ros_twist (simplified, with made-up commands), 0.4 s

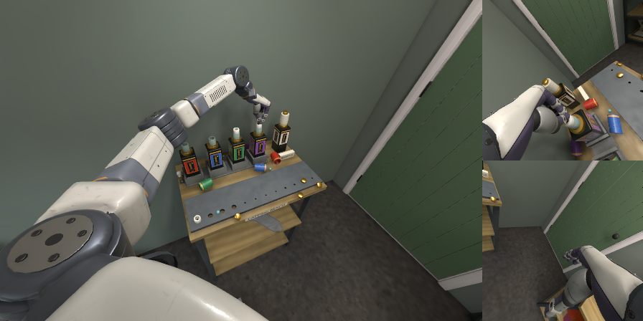R 426 -457 269, 0 0 -100, 100 0 0, 96, tips 15 -12 123, 21 106 124, 4 106 125, -13 107 122, -28 104 102. L 731 325 240, 0 0 -100, -82 57 0, 0, tips 13 -46 123, 20 -47 124, 5 -48 124, -10 -41 58, -21 -40 53. Base. Head 32 44. Camera 118 42 641, 61 38 -69, 53 -85 0

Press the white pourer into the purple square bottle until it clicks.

right_twist: {linear: {x: 0.000, y: 0.000, z: 0.000}, angular: {x: 0.00, y: 0.00, z: 0.00}}
right_gripper: {position: 0.096}
right_thumb: {thumb_x: 0.000, thumb_y: 0.000, thumb_z: 0.000}
right_index: {index_x: 0.000, index_y: 0.000, index_z: 0.000}
right_middle: {middle_x: 0.000, middle_y: 0.000, middle_z: 0.000}
right_ring: {ring_x: 0.000, ring_y: 0.000, ring_z: 0.000}
right_little: {little_x: 0.000, little_y: 0.000, little_z: 0.000}
left_twist: {linear: {x: 0.001, y: 0.000, z: 0.022}, angular: {x: 0.00, y: -0.01, z: 0.00}}
left_gripper: {position: 0.000}
left_thumb: {thumb_x: -0.002, thumb_y: 0.009, thumb_z: 0.006}
left_index: {index_x: 0.001, index_y: -0.003, index_z: 0.002}
left_middle: {middle_x: 0.000, middle_y: -0.003, middle_z: 0.003}
left_ring: {ring_x: 0.000, ring_y: -0.003, ring_z: -0.006}
left_little: {little_x: -0.001, little_y: -0.004, little_z: -0.004}
cmd_vel: {linear: {x: 0.000, y: 0.000}, angular: {z: 0.000}}
head: {pan: 0.00, tilt: 0.00}
